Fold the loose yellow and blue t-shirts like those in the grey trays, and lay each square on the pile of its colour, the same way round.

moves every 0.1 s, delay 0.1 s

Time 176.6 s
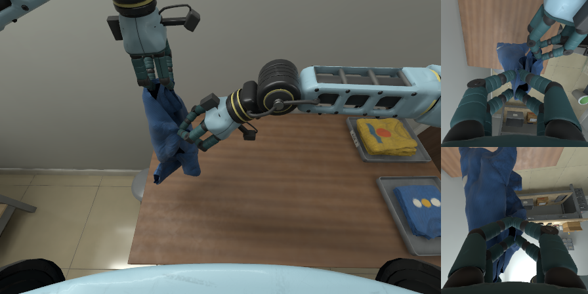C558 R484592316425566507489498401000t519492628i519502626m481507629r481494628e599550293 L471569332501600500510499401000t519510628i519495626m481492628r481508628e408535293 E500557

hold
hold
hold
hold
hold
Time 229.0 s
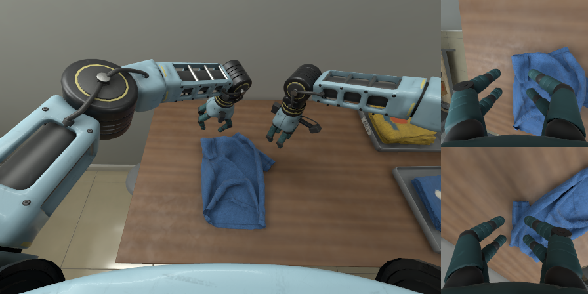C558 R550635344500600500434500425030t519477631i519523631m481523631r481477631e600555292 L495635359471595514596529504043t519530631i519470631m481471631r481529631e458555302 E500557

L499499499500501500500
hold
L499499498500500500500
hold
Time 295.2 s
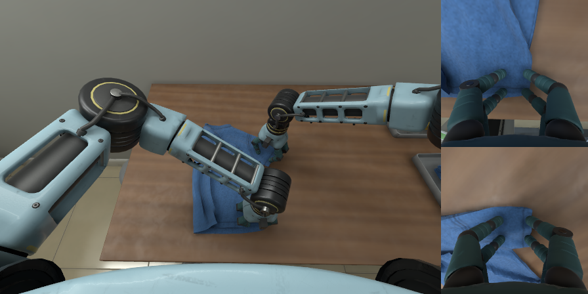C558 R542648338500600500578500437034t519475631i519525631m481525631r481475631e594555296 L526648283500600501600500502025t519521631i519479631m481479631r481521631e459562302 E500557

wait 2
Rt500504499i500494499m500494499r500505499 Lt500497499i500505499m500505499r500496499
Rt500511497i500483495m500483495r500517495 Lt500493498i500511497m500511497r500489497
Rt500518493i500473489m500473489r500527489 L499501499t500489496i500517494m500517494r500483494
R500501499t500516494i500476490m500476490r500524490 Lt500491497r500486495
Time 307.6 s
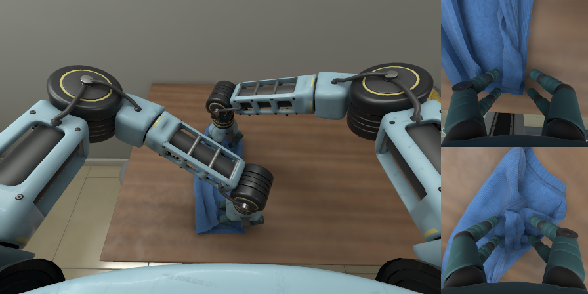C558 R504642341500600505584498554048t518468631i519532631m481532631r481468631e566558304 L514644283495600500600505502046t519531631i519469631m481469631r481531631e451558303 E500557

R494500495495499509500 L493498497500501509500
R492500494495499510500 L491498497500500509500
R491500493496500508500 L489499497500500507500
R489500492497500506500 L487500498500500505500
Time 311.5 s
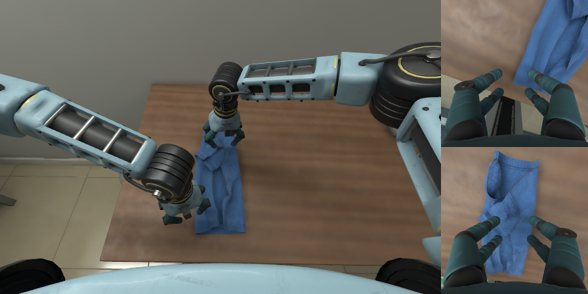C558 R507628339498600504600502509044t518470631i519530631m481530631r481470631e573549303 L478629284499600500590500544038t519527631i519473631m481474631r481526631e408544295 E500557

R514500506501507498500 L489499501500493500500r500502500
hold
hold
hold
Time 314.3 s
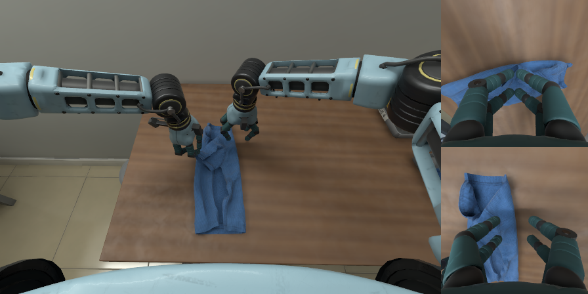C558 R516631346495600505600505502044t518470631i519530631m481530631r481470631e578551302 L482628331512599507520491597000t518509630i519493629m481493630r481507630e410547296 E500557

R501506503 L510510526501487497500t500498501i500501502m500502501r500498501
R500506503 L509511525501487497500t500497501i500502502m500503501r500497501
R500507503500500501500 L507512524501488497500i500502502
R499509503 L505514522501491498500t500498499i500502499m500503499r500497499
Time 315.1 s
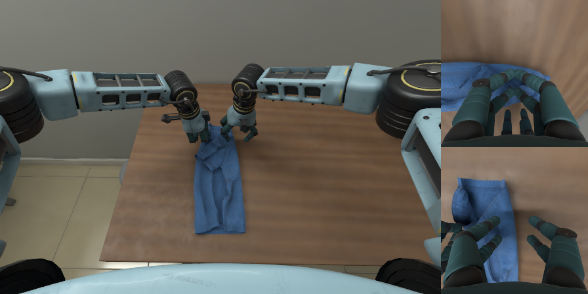C558 R516637348494600503600506502044t518470631i519530631m481530631r481470631e576555303 L486639348515598509499491600000t518507631i519494631m481494632r481506632e420556300 E500557

R498508500498500500500 L501516516501499500500t500487493i500520489m500521489r500479488
R499507499 L501513513t500478486i500533477m500533477r500467476
R499505499499500500500 L501510511t500473482i500538469m500539469r500461468
R500504499499500500500 L501508509t500474483m500538469r500462469
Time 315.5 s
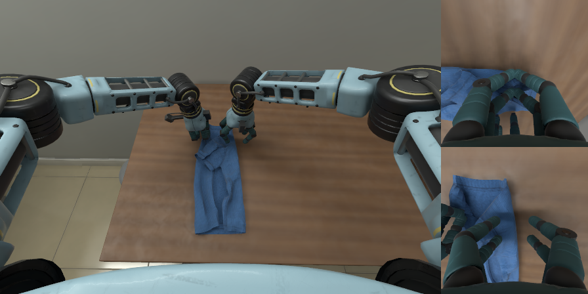C558 R515640348494600501600506502044t518470631i519530631m481530631r481470631e574557303 L486644354515598510498491600000t518505630i519495631m481495631r481505631e425560301 E500557

R499503499 L500505507t500475484
L500503504
hold
hold
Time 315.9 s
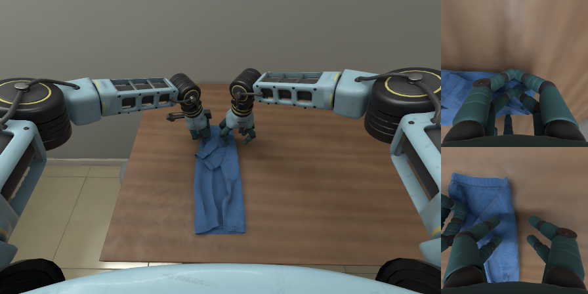C558 R515641349494600500600506502044t518470631i519530631m481530631r481470631e573558303 L486646356515598510498490599000t518505630i519495631m481495631r481504631e427561301 E500557

hold
hold
hold
hold
L499499499
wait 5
L500500499
hold
hold
L500500499
hold
hold
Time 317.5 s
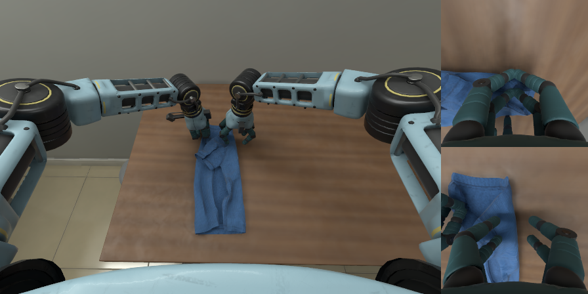C558 R515641349494600500600506502044t518470631i519530631m481530631r481470631e573558303 L486646356515598510498490599000t518505630i519495631m481495631r481504631e427562301 E500557

L501500499
hold
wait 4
R500501498
R500502498
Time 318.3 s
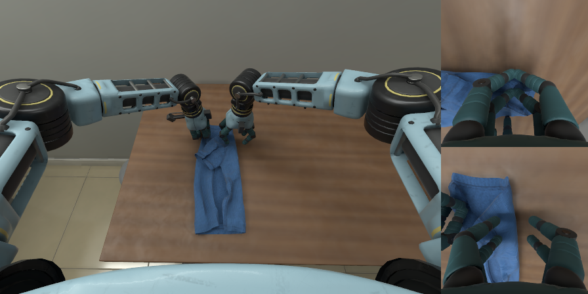C558 R515641349494600500600506502044t518470631i519530631m481530631r481470631e573558303 L486646356515598510498490599000t518505630i519495631m481495631r481504631e427562301 E500557

R500504498
R499506498
R499508498
R500509498e494503501
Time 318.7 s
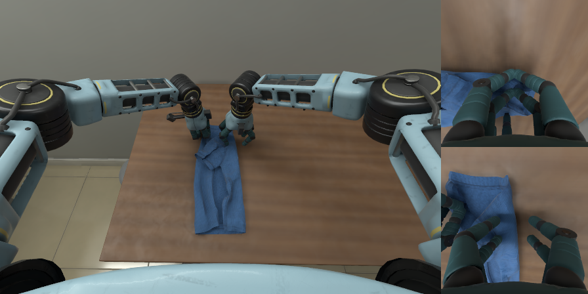C558 R515643348494600500600506502044t518470631i519530631m481530631r481470631e573559303 L486646356515598510498490599000t518505630i519495631m481495631r481504631e427562301 E500557

R502509498
R504508498
R506506499
R507503499
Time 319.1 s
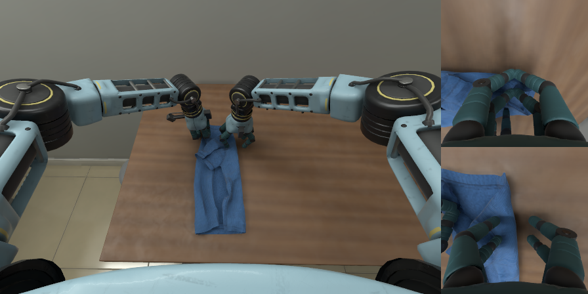C558 R516647348494600500600506502044t518470631i519530631m481530631r481470631e572560303 L486646356515598510498490599000t518505630i519495631m481495631r481504631e427562301 E500557

R508501500
R509499500
R510499500
R510499500
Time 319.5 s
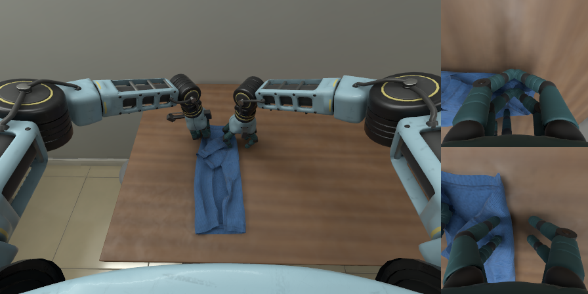C558 R519647348494600500600506502044t518470631i519530631m481530631r481470631e575560302 L486646356515598510498490599000t518505630i519495631m481495631r481504631e427562301 E500557

R511500501
R511500501
R511500501499500500500
R510499501
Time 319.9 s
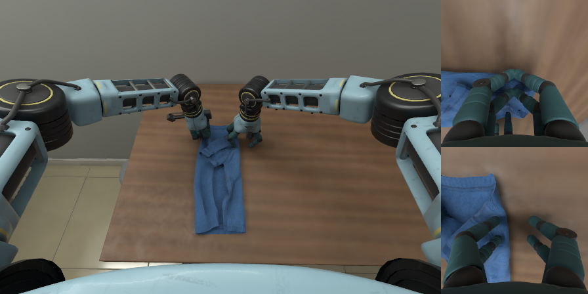C558 R522647349494600500600506502044t518470631i519530631m481530631r481470631e577560302 L486646356515598510498490599000t518505630i519495631m481495631r481504631e427562301 E500557

R509499501
R506499500
R504499500
hold
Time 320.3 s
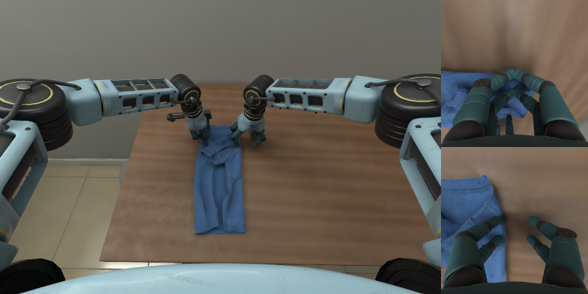C558 R525647350494600499600506502044t518470631i519530631m481530631r481470631e578560301 L486646356515598510498490599000t518505630i519495631m481495631r481504631e427562301 E500557

hold
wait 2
R501500499 L497500498
R503500499 L494500498
R505500499 L491500497
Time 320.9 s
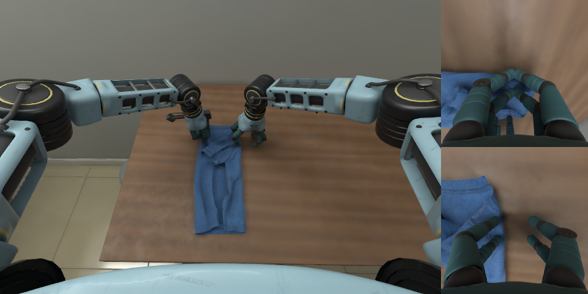C558 R525647350494600499600506502044t518470631i519530631m481530631r481470631e578560301 L485646356515598510498490599000t518505630i519495631m481495631r481504631e426562301 E500557

R506500499501500500500 L488500497
R507500500 L487500497
R507499500 L487499497
R506497500 L490497497
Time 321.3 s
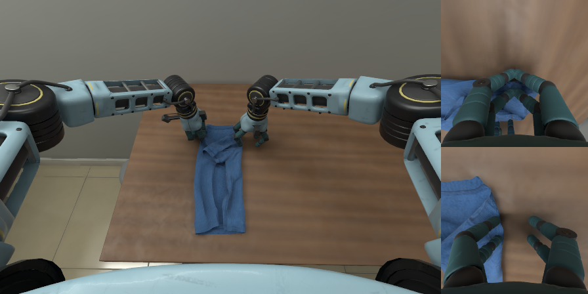C558 R528647350494600500600506502044t518470631i519530631m481530631r481470631e580560301 L481646355515598510498490599000t518505630i519495631m481495631r481504631e423561300 E500557

R504494500 L493494498
R502488499500500499500 L496488498
R501483499t500501500i500499500m500499500r500501500 L498483498t500477486i500535473m500535473r500465473
R501482498500502500500t500501500i500500501m500500501 L498482498t500478486i500534474
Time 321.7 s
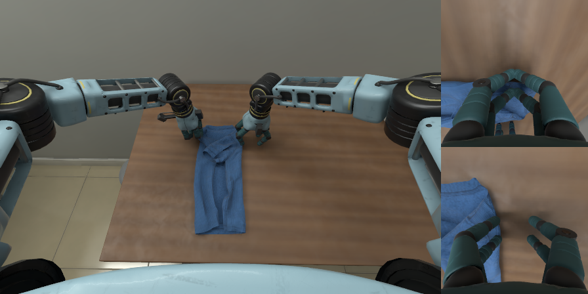C558 R529644350494600500600506502044t518470631i519530631m481530631r481470631e582558301 L479643355515598510498490599000t518505630i519495631m481495631r481504631e420559300 E500557

R501483498500504500500t500500501 L498483497t500477485i500536472m500536472r500464472
R501485496500506500500t500499500 L497485496499500501500t500483490i500528481m500528481r500472481
R501485495500507500500t501500500 L497486494t500495497i500510493m500510493r500490493
R501486493499507500500t500501500i500499500 L496486493499500502500t500505501i500495500m500496500r500505500
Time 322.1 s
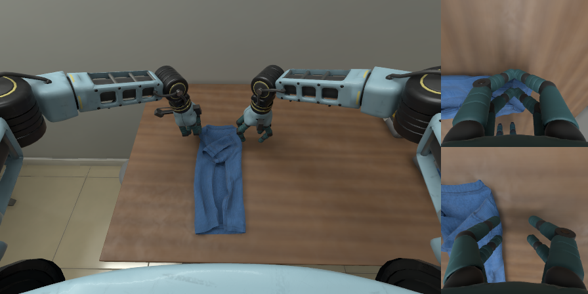C558 R529638349494600500600506495044t519470631i519530632m481530632r481470631e584555300 L478638354514599510498490600000t518505630i519495631m481495631r481505631e418556299 E500557

R500486491499507500500 L496487490t500507501i500492500m500493500r500508500
R500487489499507500500 L496487489500500502500
R500488488500508500500m500499500 L496488487t500505500m500495500r500505500
R500488487500508500500 L496489486499500502500t500502500
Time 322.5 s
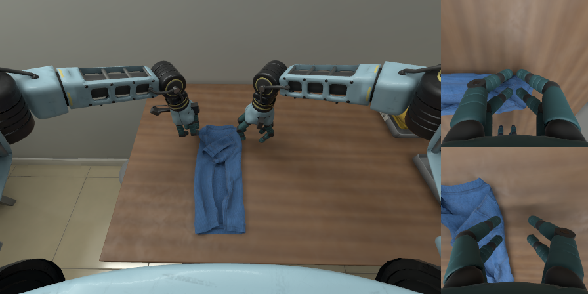C558 R529634346494600500599506487043t518471631i519530632m481530632r481470631e587552299 L477634351512599510498490600008t518512631i519488631m481488631r481512631e415553298 E500557

R500488486500508499500 L496489485m500498500
R500490486499506499500 L495491486i500499500
R500491487499505500500 L496492487499500501500m500500501
R500494490499504500500 L496494490m500501500
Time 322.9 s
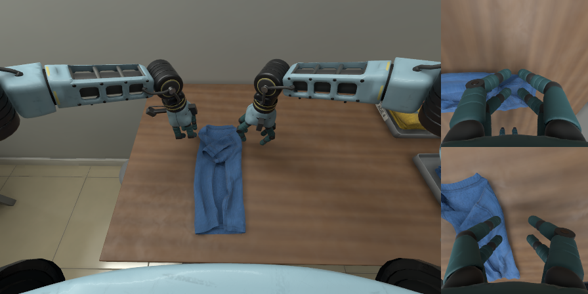C558 R529630342495600500598505479043t518471631i519530632m481529632r481470631e589549298 L475630346511599509498491600010t518513631i519487631m481487631r481513631e412551297 E500557

R500495492500503500500 L498496492
R500497495500502500500 L499498495i500501500
hold
hold
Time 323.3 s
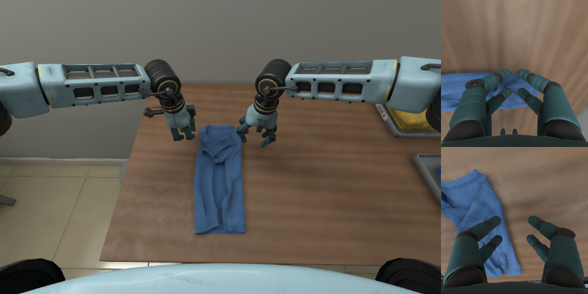C558 R529629340494600500597505476043t518471631i519530632m481529632r481470631e590548298 L475629345510599508498492600009t518513631i519487631m481488631r481513631e411550296 E500557

hold
R500499496500502500500 L501499495i500499500m500499500
R500499493500504500500 L501499491t500502500i500498500m500498500r500502500
R500498489499508500500 L502498485499500501500
R499498485499511500500 L503497480t500503500i500497500m500496500r500503500
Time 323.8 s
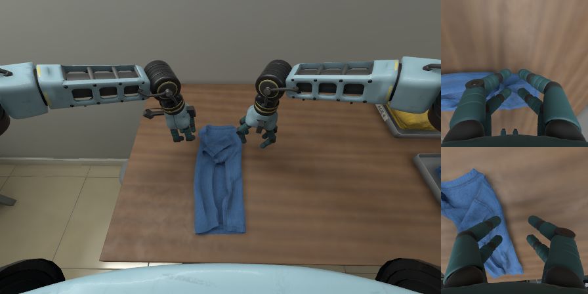C558 R529629338494600500596505471043t518471631i519530632m481529632r481470631e591548297 L475629342510599508498492600012t518514631i519486631m481486631r481514631e410550296 E500557

R499498480499514501500 L505497475498500501500i500497500m500497500
R498498475499516501500r500501500e507493496 L506497471t500503500i500496500m500496500r500504500e497494498
R497498472499518501500e507494496 L507498467497500500500r500503500
R497498470498519500500 L507498465497500500500t500504500i500496500m500496500r500504500
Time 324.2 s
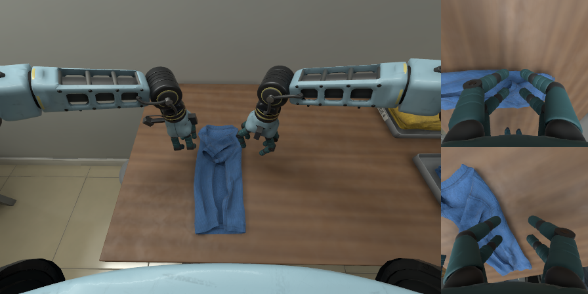C558 R528629331493600500589506454043t518471631i519530632m481529632r481471631e594546296 L477629333509599506498494600019t519517631i519483631m481482631r481518631e408548295 E500557

R496498469498520501500 L507499464497500501500
R495499469498520501500t500501499i500499499m500499499r500501500 L507499464497500501500t500504500i500496500m500496500r500504500
R494499469498520501500 L508499464
R494499468498520500500t500501500i500499500 L508499464497500501500t500504500i500496500m500496500r500504500
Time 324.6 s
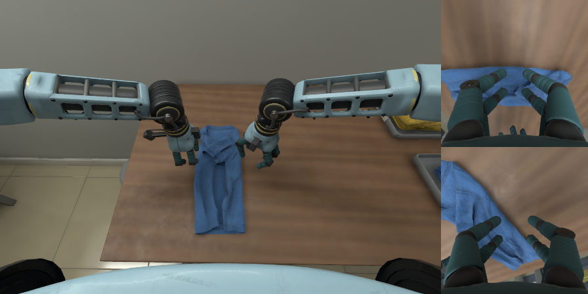C558 R526629321492600500575506434041t518472631i519529631m481529631r481471631e597546294 L480629321508600503498497600027t519522631i519479631m481479631r481522631e407548294 E500557

R494499467498520500500 L508499465
R493500467498520500500i500499500m500499500r500501500 L508500465497501500500
R492501467499520501500e499498500 L508501464
R491503466498520500500t500501500i500499500 L508503464t500501500i500499500m500499500r500501500
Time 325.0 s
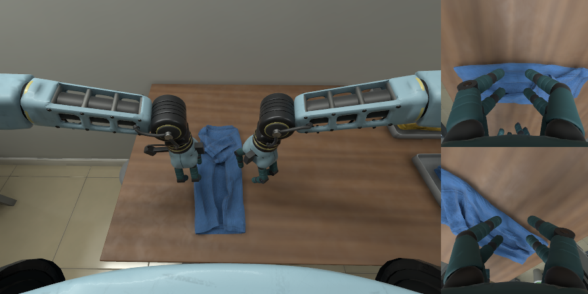C558 R524629310492600500557505418040t518472631i519528631m481528631r481472631e597545294 L482629309508600501499499600032t519524631i519476631m481476631r481524631e407548295 E500557

R490505466498520500500 L509505464i500499500e508501504
R489508465498521500500t500501500i500498500m500499500r500501500 L509508464t500501500i500498500m500499500r500501500
R488511465498521500500i500499500 L509511464i500499500r500501500
R487513464498520500500t500501500i500498500r500501500 L509513464t500501500i500499500m500499500r500501500
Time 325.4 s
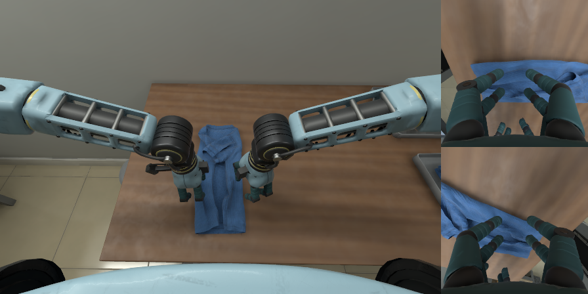C558 R520631298492600500535503406038t518473631i519527631m481527631r481473631e595546296 L485631297508600500499500600034t519525631i519475631m481475631r481525631e410549296 E500557

R486514464498520500500i500499500 L509514465m500499500r500501500
R485514465499519500500i500501500 L508514466i500499500m500499500r500501500
R487513469499517500500i500501500 L508513470
R489512473499514501500 L507512474
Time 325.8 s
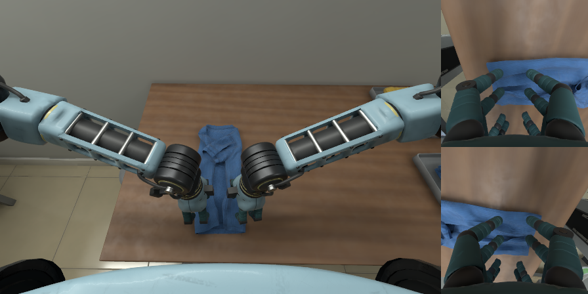C558 R515636286492600500513501401037t518474631i519527631m481527631r481473631e589552299 L488636285508600500499500600036t519526631i519474631m481474631r481526631e414553298 E500557

R491509479499511501500 L505509480
R493507484499508501500 L504507485
hold
R498502495 L501502496
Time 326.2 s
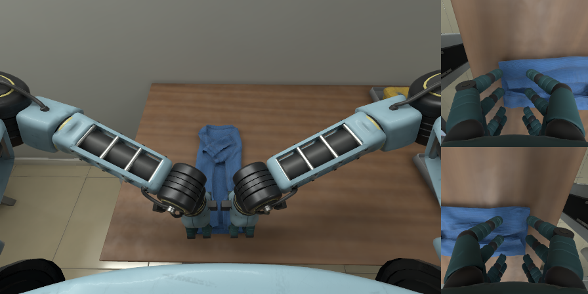C558 R513639280492600500502500400037t518474631i519527631m481527631r481473631e585556300 L490639280508600500499500600036t519526631i519474631m481474631r481526631e417556300 E500557

hold
hold
hold
R501503500 L500504499
R501508501 L501508499
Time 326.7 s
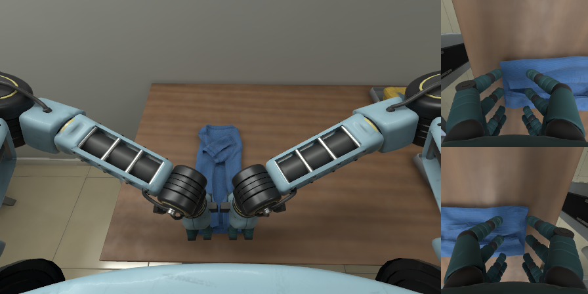C558 R513639280491600500502500400037t518474631i519527631m481527631r481473631e585556300 L490639280508600500499500600036t519526631i519474631m481474631r481526631e418557300 E500557

R502512502500500499500e498502501 L501512500
R502514502 L502514500
R502514502 L502514500
R501512501501500500500 L502512500e506505501
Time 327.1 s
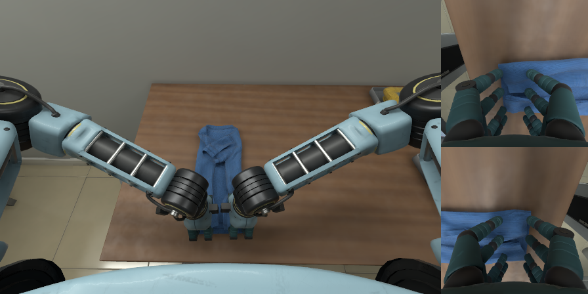C558 R513644281492600500502500400037t518474631i519527631m481527631r481473631e584558300 L491644280508600500499500600036t519526631i519474631m481474631r481526631e419560300 E500557

R501508500 L501508499
hold
hold
hold
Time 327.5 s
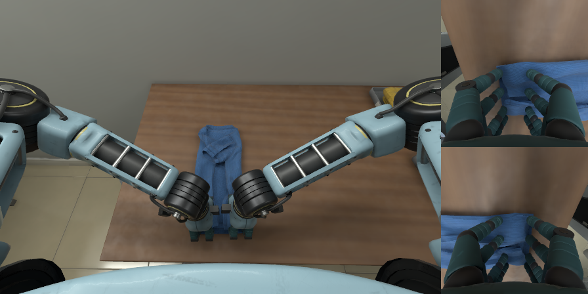C558 R513646281492600500502500400037t518474631i519527631m481527631r481473631e584559300 L491646280508600500499500600036t519526631i519474631m481474631r481526631e420560300 E500557

hold
hold
hold
R499499500
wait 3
R500500499
R500501499
R500502499 L500501499
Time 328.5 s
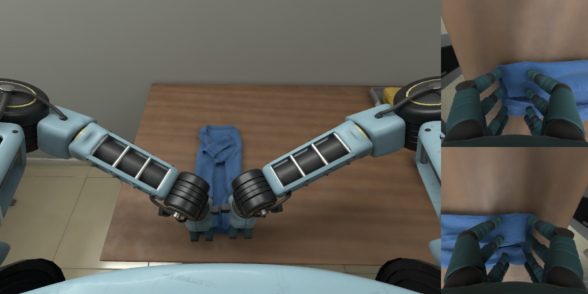C558 R513646281492600500502500400037t518474631i519527631m481527631r481473631e584559300 L491646280508600500499500600036t519526631i519474631m481474631r481526631e420560300 E500557

R500502499 L500502499
R500503499 L500502499
R500503499 L500502500
R500503499
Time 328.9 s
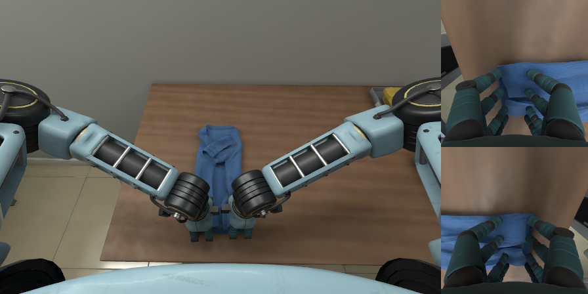C558 R513647282492600500502500400037t518474631i519527631m481527631r481473631e584560300 L491647280508600500499500600036t519526631i519474631m481474631r481526631e420561300 E500557

R500502499 L500501499
R500502499
R499503499 L500501499
R499503499
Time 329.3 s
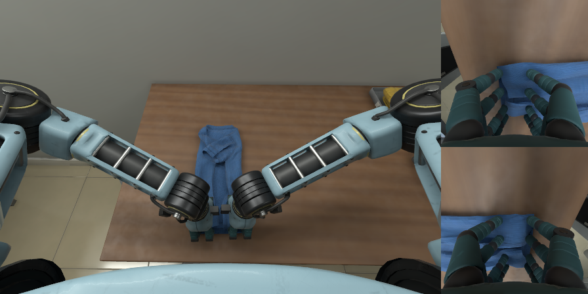C558 R513648282492600500502500400037t518474631i519527631m481527631r481473631e583561300 L491647280508600500499500600036t519526631i519474631m481474631r481526631e420561300 E500557

R500503499 L501501499
Ri500499500 L500501499
Rt500499500
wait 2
Li500501500m500502500r500499500
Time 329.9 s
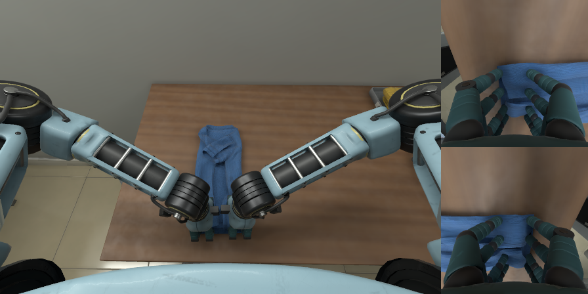C558 R513648282493600501502501400037t519473631i519526631m481527631r481473631e583561300 L491648280508600500499500600036t518526631i519474631m481474631r481526631e420561300 E500557

Rt500509498i500487497m500487497r500514497 L500501500t500495499i500509498m500509498r500491498
Rt500518494i500473490m500473490r500527490 Lt500489497i500517495m500517495r500484495
R500501499t500525491i500465484m500465484r500536484 L501502499t500487496i500520493m500520493r500480493
R500501499t500516495i500477490m500477490r500523490 Lt500491498i500512496m500512496r500488496
Rt500505500i500494500m500491498r500509498 Lt500497500i500503500m500503500r500497500
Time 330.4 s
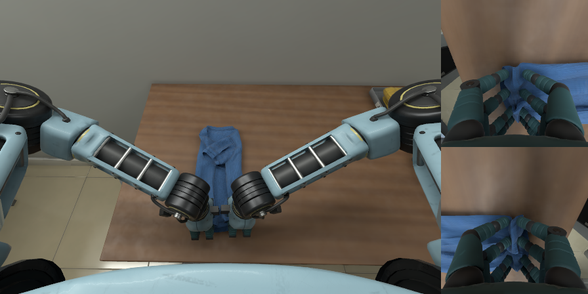C558 R513648281492600500502500400001t519489626i519506624m481509626r481491626e583561300 L491648280508600500499500600010t518516628i519490627m481490627r481511627e420562300 E500557

R500501499t500502501i500499501m500495500r500504500 L500501499t500500502i500497503m500497503r500503503
Rt500500502i500501502m500498501r500502501 Lt500501502i500495503m500496503r500504503
R500502499i500503502m500500501r500500501 Lt500501501m500496502
Rt500498501i500504502m500501501r500499501 L500502499t500501501
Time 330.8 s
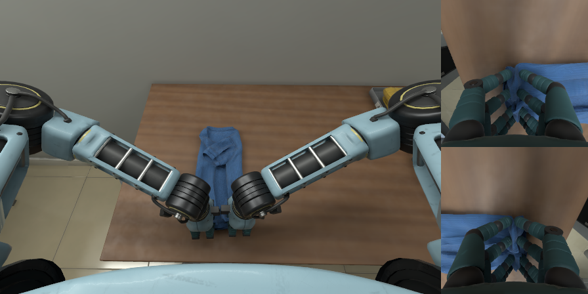C558 R513649282492600500502501400003t519489628i519508628m481510628r481490628e583561300 L491648280508600500499500600011t518515629i519487629m481488629r481513629e420562300 E500557

Rt500498501i500504502m500501501r500499501 Li500498501m500498501r500502501
Rt500497502i500504502m500502501r500498501 Lt500502501i500498501m500498501r500502501
R500502500m500502501r500498501 Li500498501r500502501
Rt500495502i500505502m500504502r500496502 Lt500503501i500497501m500497501r500504501
Rt500492502i500509502m500507502r500492502 Lt500506502i500494501m500494501r500506501
R500502500t500489502i500511502m500509502r500490502 Lt500507502i500493501m500492501r500508501
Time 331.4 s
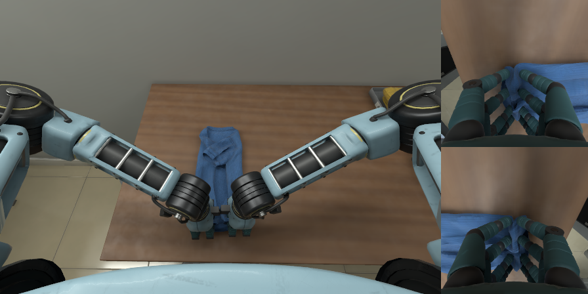C558 R513648282492600501502501400009t519487629i519512629m481515630r481487630e583561301 L491648280508600500499500600015t518515630i519484630m481484631r481516630e420562300 E500557

Rt500490502i500511502m500509501r500490502 Lt500508502i500494501r500507501
Rt500491502i500510502m500506500r500491501 Lt500508502r500506501
R500502500t500492502i500509502m500503500r500492501 Lt500508502r500505501
Ri500509502r500493501 Lt500508502i500498500
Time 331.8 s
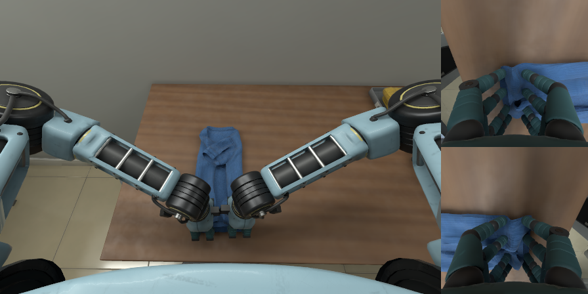C558 R513648282492600501502501400025t519479631i519520630m481523631r481479631e583561301 L491648280508600500499500600024t518519630i519479631m481478631r481522631e421562301 E500557

Rt500497501i500503501m500499500r500498500 Lt500504501i500501500m500501500r500501500
Rt500506499i500492498m500490498r500510498 L500502500500500500500t500497500i500507498m500508498r500492498
R500502500t500513496i500481493m500480493r500521493 Lt500491498i500515495m500515495r500484495
Rt500519492i500472487m500472487r500529487 L500502500t500487496i500521492m500521492r500478492
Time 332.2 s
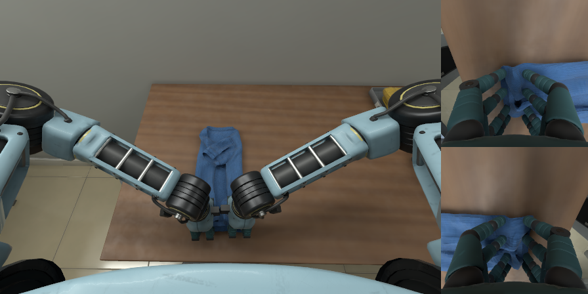C558 R513648282493600501502501400016t519483630i519515629m481515629r481484629e583561300 L491648280508600501499499600017t518517630i519484629m481484630r481517630e421562300 E500557

Rt500516493i500477489m500478489r500524489 Lt500486495i500520491m500520491r500479491
Rt500507498i500490497m500488495r500513495 Lt500491497i500512495m500512495r500488495
R500501499t500503500i500496500m500493498r500508498 Lt500496499i500505499m500506498r500494498
Rt500500502i500500502m500497500r500504500 Lt500499501i500501501m500503500r500498500
